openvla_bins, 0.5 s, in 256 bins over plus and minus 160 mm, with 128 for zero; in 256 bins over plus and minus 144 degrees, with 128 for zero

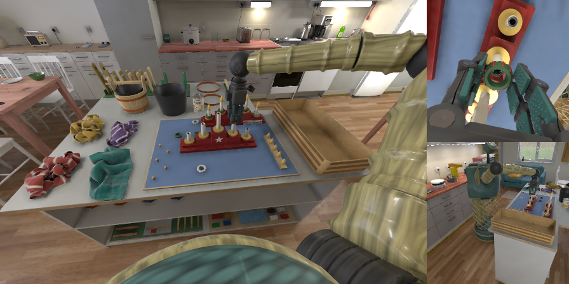R 101 -120 725, 0 73 69, 17 68 -72, 41. Base. Head -20 43. Camera 592, 0 -73 -68

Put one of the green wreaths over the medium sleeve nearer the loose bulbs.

128 137 137 128 128 128 85 128 128 128 128 128
